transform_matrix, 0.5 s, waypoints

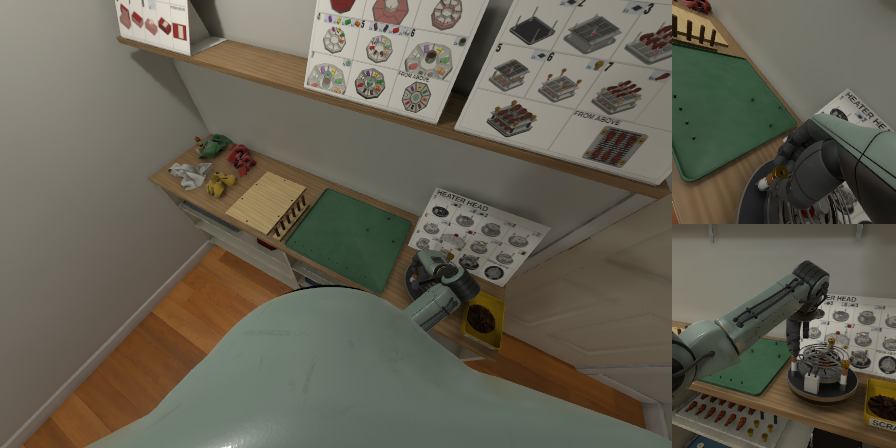R 389 -344 1011, 0 0 -100, 99 -16 0, 16, tips 19 37 148, 31 72 149, 8 73 150, -13 48 75. Base. Camera 101 -7 1807, 56 -5 -83, -10 -100 0
matrix: 0.156 0.988 -0.003 0.389 0.988 -0.156 0.003 -0.344 0.003 -0.004 -1.000 1.011; gripper: 0.016; thumb: 0.019 0.037 0.148; index: 0.031 0.072 0.149; middle: 0.008 0.073 0.150; ring: -0.013 0.048 0.075
base: 0.000 0.000 0.000

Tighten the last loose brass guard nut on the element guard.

matrix: 0.731 0.682 -0.001 0.389 0.682 -0.731 0.002 -0.344 0.001 -0.002 -1.000 1.011; gripper: 0.001; thumb: 0.020 0.049 0.146; index: 0.029 0.067 0.148; middle: 0.008 0.066 0.147; ring: -0.013 0.050 0.069
